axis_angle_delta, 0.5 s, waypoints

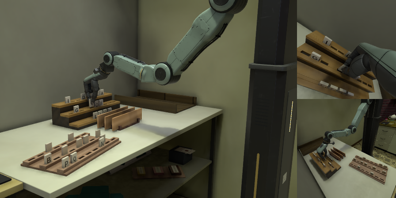R 825 2 116, 5 0 -100, 100 -2 5, 0, tips 19 45 149, 22 67 151, 8 54 78, -13 50 69. Base. Camera -456 1198 477, 59 -78 -20, -80 -60 1

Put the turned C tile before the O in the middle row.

position: -0.1 0.1 -0.9; rotation: -0.10 0.90 -0.42 0.9; gripper: 0.1; thumb: 0.1 0.7 -0.2; index: 0.1 -0.8 -0.3; middle: 0.0 0.0 0.0; ring: 0.0 0.0 0.1
base: 0.0 0.0 0.0
